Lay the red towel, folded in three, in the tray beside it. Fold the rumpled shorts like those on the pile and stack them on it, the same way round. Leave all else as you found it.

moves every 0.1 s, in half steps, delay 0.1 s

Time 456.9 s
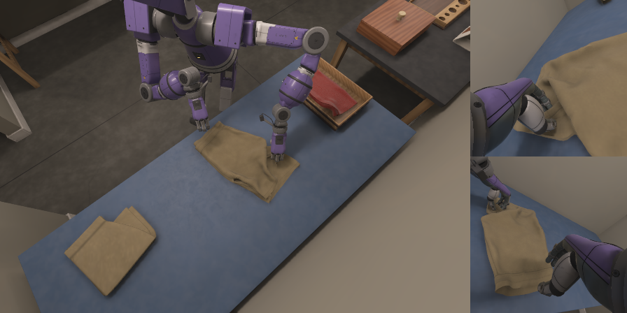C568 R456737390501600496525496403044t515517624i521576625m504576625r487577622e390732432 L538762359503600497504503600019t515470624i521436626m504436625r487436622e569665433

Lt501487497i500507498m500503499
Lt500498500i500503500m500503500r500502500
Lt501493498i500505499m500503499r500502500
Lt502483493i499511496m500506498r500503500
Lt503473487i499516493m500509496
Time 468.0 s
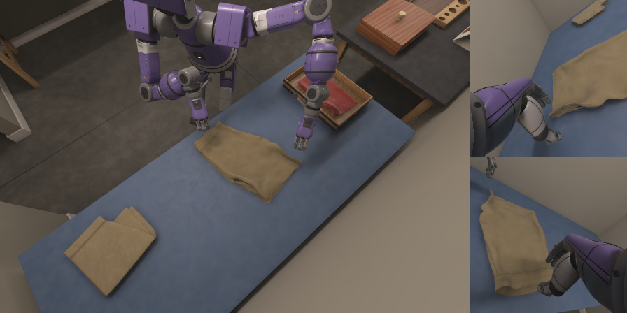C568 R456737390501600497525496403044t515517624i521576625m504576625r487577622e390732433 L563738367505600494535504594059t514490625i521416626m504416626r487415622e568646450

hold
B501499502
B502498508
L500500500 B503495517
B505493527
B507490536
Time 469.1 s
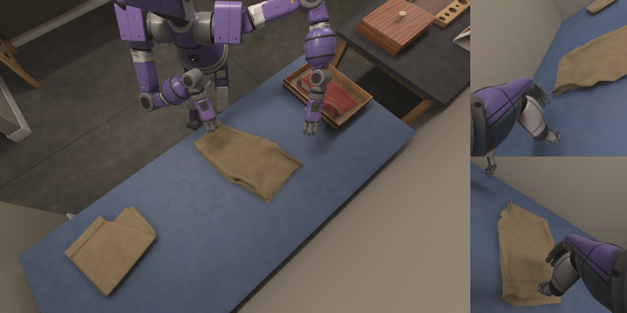C568 R467737389501600497546496411044t515517624i521576625m504576625r487577622e393732414 L576738390506600495513504599059t514490625i521416626m504416626r487415622e561646474

B515480574
B516480577
L500500500502500501500 B516480579
B516479581
B516479580
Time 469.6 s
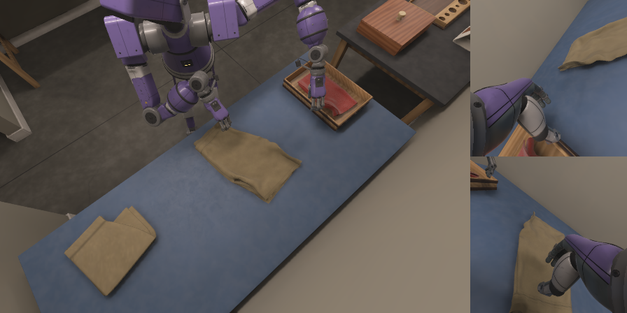C568 R480737391502600497569497428044t515517624i521576625m504576625r487577622e403732393 L585738424507600498484503599059t514490625i521416626m504416626r487415622e546645501

L500500500 B516479580
B516480578
B515480576
B514481571
B513483566
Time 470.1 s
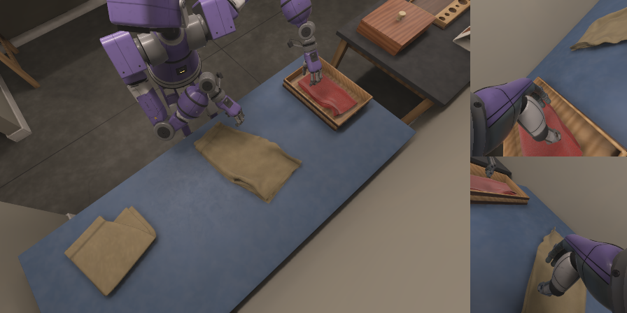C568 R491737397503600498586497450044t515517624i521576625m504576625r487577622e415732380 L583738456507600500458503591059t514490625i521416626m504416626r487415622e528645518

B512484560
B511486554
B510487547
B508489539
B505492531
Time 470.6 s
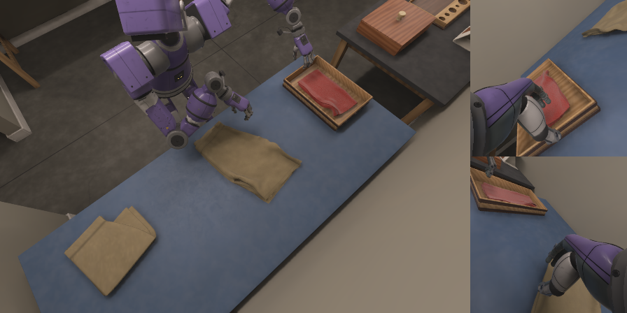C568 R500737404503600499596496471044t515517624i521576625m504576625r487577622e430732369 L575738483507600501438503578059t514490625i521416626m504416626r487415622e506645530

B503495522
B502496513
hold
hold
hold
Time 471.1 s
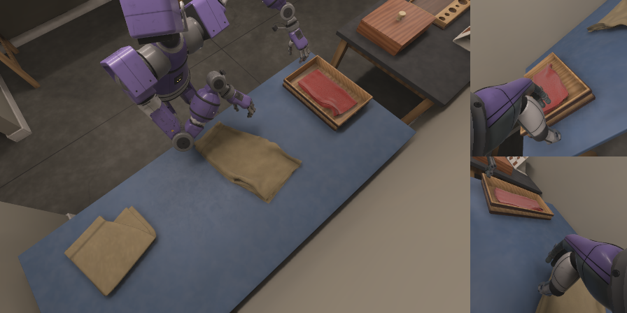C568 R501737406503600499597496477044t515517624i521576625m504576625r487577622e433732367 L572738490507600502433503574059t514490625i521416626m504416626r487415622e501645532

hold
hold
hold
hold
L508498494499500497500
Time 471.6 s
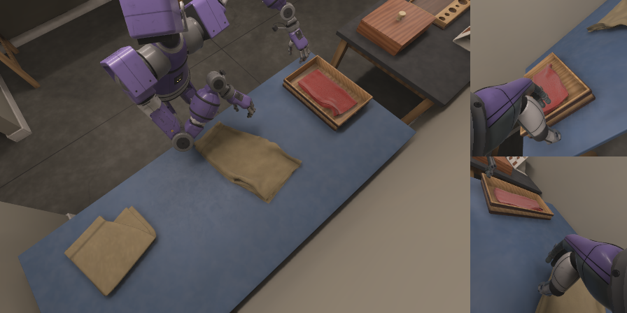C568 R501737406503600499597496477044t515517624i521576625m504576625r487577622e433732367 L572738490507600502433503575059t514490625i521416626m504416626r487415622e501645532

L527494481495500490500
L549488465489500482500e518522497
L567478452485498474500e525530495
L587470443483494467500e531542493
L603462438482490463500e537550488
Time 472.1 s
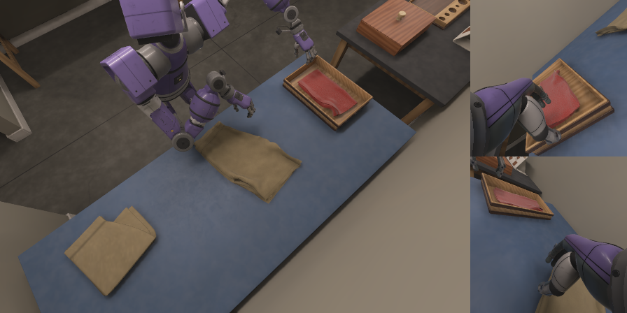C568 R501737406503600499597496477044t515517624i521576625m504576625r487577622e433732367 L582735482519598495434517573060t514490625i521416626m504416626r487415622e505650531

L611456438482484463500e543554482
L614454441484478464500e548554473
L610458448489472469500e550560467
L603464452493466477500e550564459
L587478456495464490500
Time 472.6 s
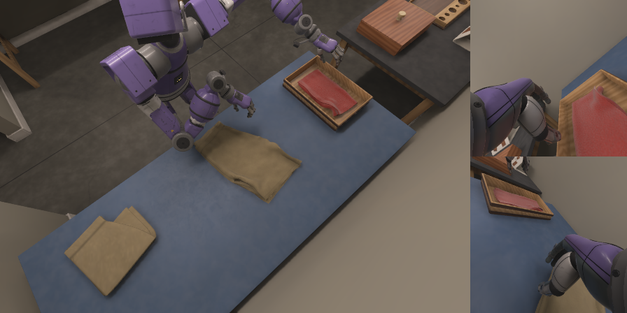C568 R501737406503600499597496477044t515517624i521576625m504576625r487577622e433732367 L615723464552584488433550554060t514491625i521416626m504416626r487415622e519667523

L570494455499464504500
L547514450502470515500
L521526438502480526500
L500534427504492535500
L481536419504502541500
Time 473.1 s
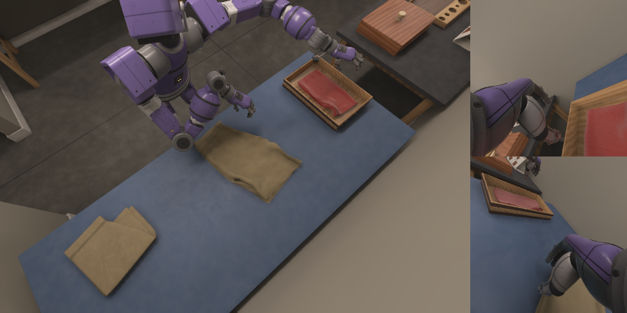C568 R501737406503600499597496477044t515517624i521576625m504576625r487577622e433732367 L628724452545589500417542535060t514491625i521416626m504416626r487415622e529680509

L468532415502510540500
L461522417500516535500e522522444
L460516425499518531500e515520452
L464512441498516527500e512514460
L474504456499514518500
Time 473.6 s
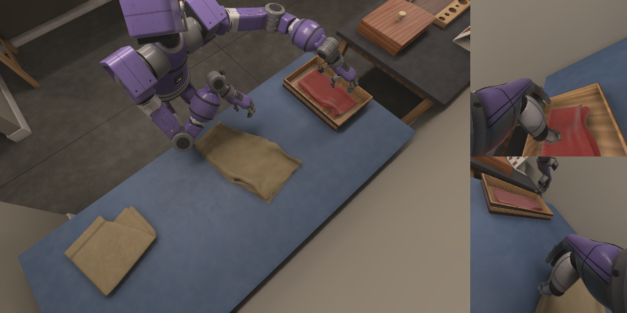C568 R501737406503600499597496477044t515517624i521576625m504576625r487577622e433732367 L617733429510600499412509546060t514491625i521416626m504416626r487415622e537686491

L484500476499508510500
L494500492
hold
hold
R498500493500502500500t500498500i500502500m500502500r500502500 L510514501498504499500t501497500i500503500m500504500r500503500
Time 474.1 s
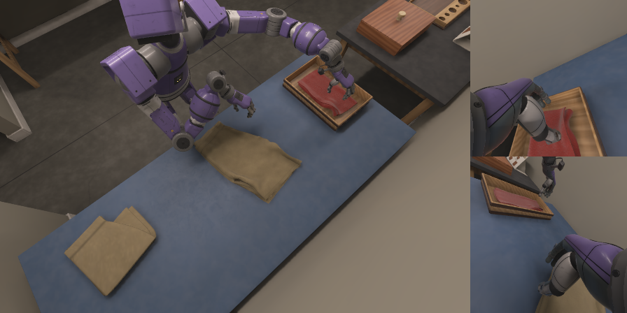C568 R501737406503600499597496477044t515517624i521576625m504576625r487577622e433732367 L614733424503600499414503551060t514491625i521416626m504416626r487415622e537687489

R494500486500506500500 L520528504498510499500t501495500i500502500m500502500r500507500
R489498474500508500500t500496500i500504500m500504500r500504500 L528546504500512500500t501483498i500509499m501505499
R485498462500508500500t500498500i500502500m500502500r500502500e483492466 L534558504501510498500t500497500i500504500m500504500r500503500
R482498450500506500500t500495500i500504500m500504500r500504500e479478439 L532560504501510498500t500497500i500505500m500505500r500505500
R479496445500506500500t500498500i500502500m500502500r500502500e473476439 L528552504501510498500t500498500i500504500m500505500r500505500
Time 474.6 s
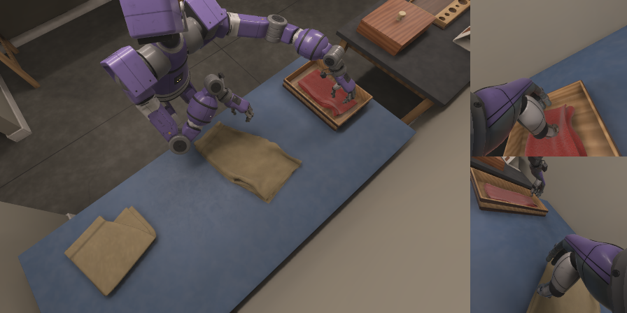C568 R499736399504600499596496471051t515514624i521580625m504580625r487580622e430732363 L620744425503600498418504558044t515481624i521422625m504422625r487421622e538690483

R477498440500506500500t500495500i500505500m500505500r500505500e463484451 L518544503500508500500t500497500i500505500m500505500r500505500
R476498436500506500500t500498500i500502500m500502500r500502500 L510536503500506500500t500497500i500502500m500501500r500504500
R478498437500508500500t500495500i500505500m500505500r500505500 L506530502501504498500t501487498i500508499m500504499
R480498437499508502500t500498500i500502500m500502500r500502500 L504526501501504498500t500499500i500502500m500502500
R482498442499506502500t500495500i500505500m500505500r500505500 L503522499500504500500t500495499i500504500m500503500
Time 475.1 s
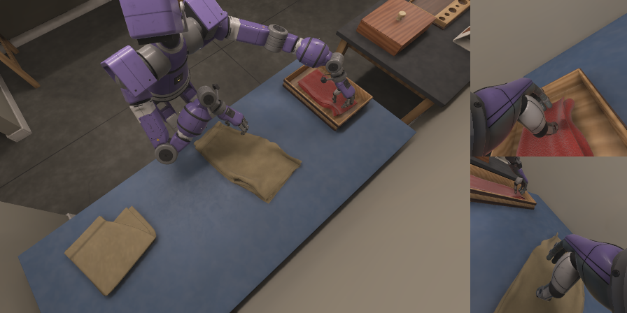C568 R492736381503600498593496464063t514508625i521586625m504586625r487587622e417727349 L624755426503600497423504564027t516472623i521431625m504428625r487428622e538695471

R486500445500506500500t501497500i500502500m500502500r500502500 L503514499500504500500t499506501i500498501m500500501
R489500446500508500500t501496500i500503500m500503500r500503500 L499508497i500498500
R491500449500508500500i500502500m500502500r500502500 L495504496
R493500450500506500500t500498500i500502500m500503500r500503500 L492504493
R493502448500506500500t500498500i500502500 L489502488
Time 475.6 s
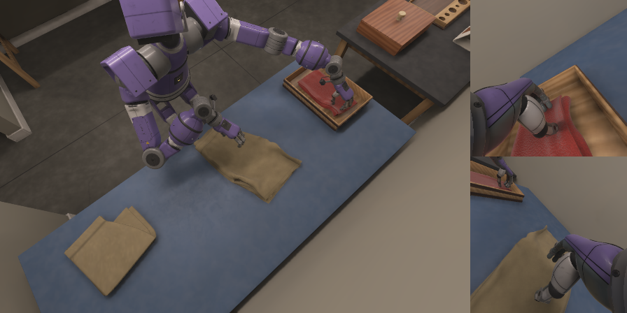C568 R488735368503600499591497459071t515504625i521590625m504590625r487590622e409725344 L623757425503600497424504565033t515477624i521429625m504428626r487428622e538695469

R494502446500508500500i500502500m500502500 L487500488
R494502446500508500500t500498500i500502500m500502500r500502500 L485500487
R496502446500506500500e472482481 L485502487
R496502444500506500500t500498500i500502500m500502500r500502500 L485502487
R498504447500508500500m500501500 L487502488
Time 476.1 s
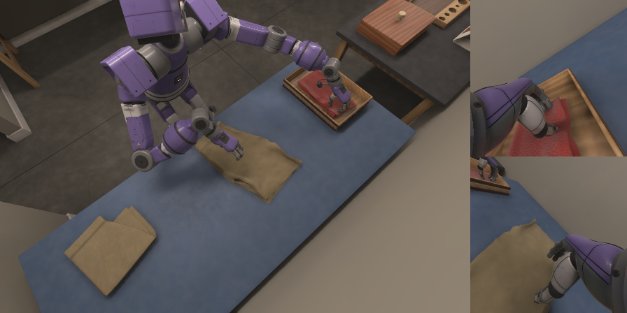C568 R487736351503600499588497453077t515501625i521593625m504593625r487594622e400721339 L619758421503600498424504565034t515478624i521429625m504428626r487428622e537697474

R498504453500508500500t500498500i500502500m500502500r500502500 L489502488
R499504456498506499500m500501500 L490502491
R500504458498506499500t500498500i500501500m500502500 L492500491
R500504465500508500500i500501500m500501500 L495500496
R503504470500508500500i500502500m500502500r500502500 L497500497t501500500
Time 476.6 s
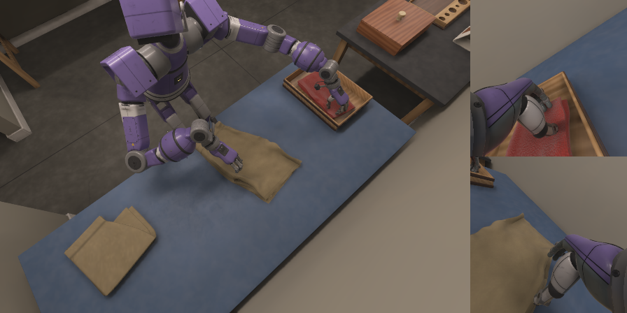C568 R486737340503600498585497447082t515498625i521595625m504595625r487595622e396719337 L617758419503600498424504565034t514478624i521429625m504428626r487428622e537697476

R503504476500508500500t500499500m500501500
R503504482500506500500 L497498497
R505506489498504499500 L496488499
R507508492498504499500 L498476499
R506510494 L497462501
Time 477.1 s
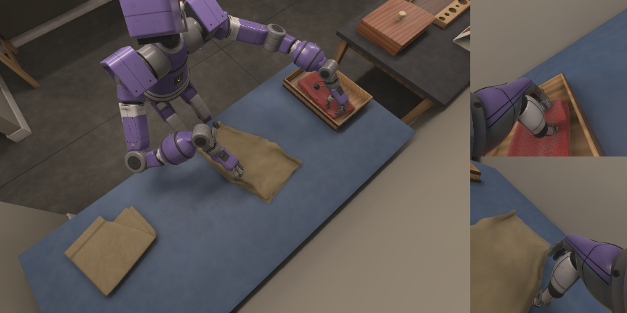C568 R487739335503600498582497443084t515497624i521597625m504596625r487597622e397719337 L616755419503600497424504565034t515478624i521429625m504428626r487428622e537697477

R504510495500502500500 L494450500t500503500i500497500m500497499r500497500
R503510497500502500500 L484444497500502500500t500504500i500496500m500496499r500496500
R503510497500502500500 L474444496500504500500t500503500i500498500m500498500r500497500e501472536
R503508497500502500500 L461448492500506500500t500506500i500495500m500495500r500494500
R503506499500502500500 L454456488m500495500
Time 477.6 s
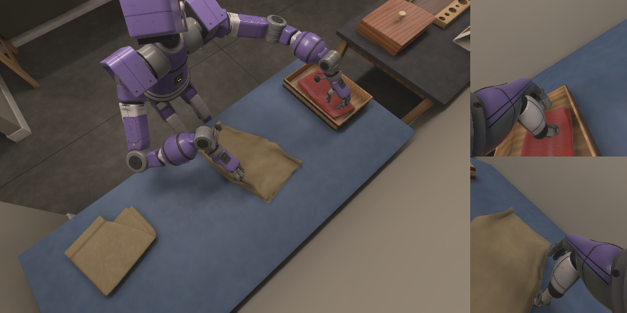C568 R488741334503600498581497441084t515497624i521597625m504596625r487597622e397720338 L611741418504600497426505567042t515482624i521425625m504425625r487424622e537690486

L467476492499502502500i500496500m500496500
hold
hold
hold
L473496487500502500500t500502500i500498500m500498500r500498500
